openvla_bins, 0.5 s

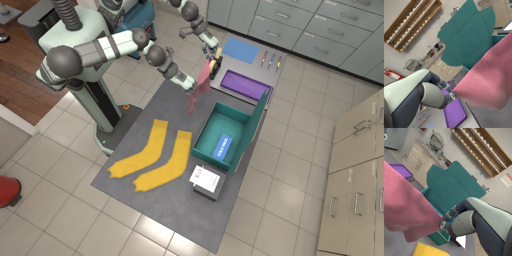R -12 -154 803, 12 40 91, 90 34 -27, 0, tips 13 33 103, 14 46 104, 6 38 53, -9 36 47. L 79 -325 895, 2 58 82, -90 -34 27, 0, tips 13 -35 102, 14 -48 104, 5 -37 53, -8 -36 47. Base. Camera 929, 5 -44 -89

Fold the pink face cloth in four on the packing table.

128 128 128 128 128 128 0 128 128 128 128 128 128 128 128 128 128 128 128 128 128 128 128 128 128 0 128 128 128 128 128 128 128 128 128 128 128 128 128 128 128
